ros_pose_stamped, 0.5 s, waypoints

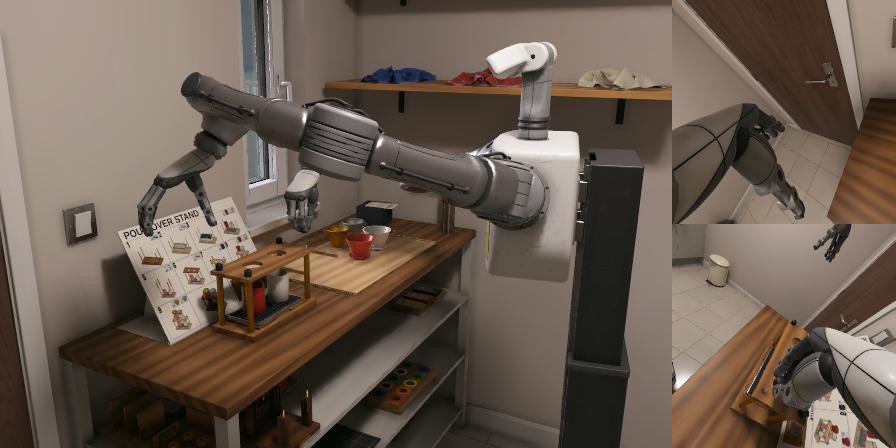R 629 -102 1088, 0 -1 -100, 22 98 -1, 10, tips 16 37 134, 26 62 135, 7 64 135, -11 46 60. L 676 409 1229, 0 0 -100, -71 -71 0, 104, tips 9 10 133, 25 -112 135, 7 -113 135, -11 -113 131. Base. Camera -7 1432 1564, 32 -91 -27, -94 -33 -1
right_pose: {position: {x: 0.6288, y: -0.1022, z: 1.0882}, orientation: {x: 0.109, y: 0.994, z: -0.005, w: 0.000}}
right_gripper: {position: 0.0096}
right_thumb: {thumb_x: 0.0164, thumb_y: 0.0373, thumb_z: 0.1338}
right_index: {index_x: 0.0256, index_y: 0.0624, index_z: 0.1354}
right_middle: {middle_x: 0.0068, middle_y: 0.0636, middle_z: 0.1348}
right_ring: {ring_x: -0.0109, ring_y: 0.0462, ring_z: 0.0600}
left_pose: {position: {x: 0.6762, y: 0.4094, z: 1.2290}, orientation: {x: 0.924, y: -0.383, z: -0.001, w: 0.002}}
left_gripper: {position: 0.1037}
left_thumb: {thumb_x: 0.0088, thumb_y: 0.0099, thumb_z: 0.1331}
left_index: {index_x: 0.0249, index_y: -0.1125, index_z: 0.1348}
left_middle: {middle_x: 0.0065, middle_y: -0.1126, middle_z: 0.1353}
left_ring: {ring_x: -0.0114, ring_y: -0.1131, ring_z: 0.1313}
base: {forward: 0.0000, left: 0.0000, turn_left: 0.000}

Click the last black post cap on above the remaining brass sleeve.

right_pose: {position: {x: 0.6291, y: -0.1025, z: 1.0843}, orientation: {x: 0.110, y: 0.994, z: -0.004, w: 0.001}}
right_gripper: {position: 0.0000}
right_thumb: {thumb_x: 0.0154, thumb_y: 0.0503, thumb_z: 0.1298}
right_index: {index_x: 0.0246, index_y: 0.0556, index_z: 0.1325}
right_middle: {middle_x: 0.0066, middle_y: 0.0585, middle_z: 0.1328}
right_ring: {ring_x: -0.0109, ring_y: 0.0463, ring_z: 0.0599}
left_pose: {position: {x: 0.6763, y: 0.4094, z: 1.2290}, orientation: {x: 0.924, y: -0.383, z: -0.001, w: 0.002}}
base: {forward: 0.0001, left: -0.0001, turn_left: 0.000}
